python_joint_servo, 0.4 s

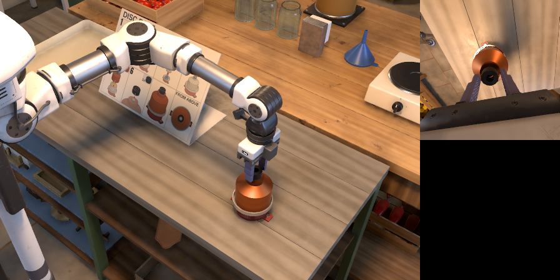R joints 5 96 95 87 84 86 2, 624 -421 151, 1 1 -100, 100 -6 0, 45. Torso joints 689. Base. Camera -152 -868 1087, 58 45 -68, 62 -79 1
arm.servo_j([0.081, 1.674, 1.667, 1.519, 1.468, 1.494, 0.043])
arm.gripper.move(0.045)
torso.move(0.689)
base.move(0.000, 0.000, 0.000)

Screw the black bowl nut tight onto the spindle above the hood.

arm.servo_j([0.084, 1.702, 1.696, 1.519, 1.439, 1.469, -0.816])
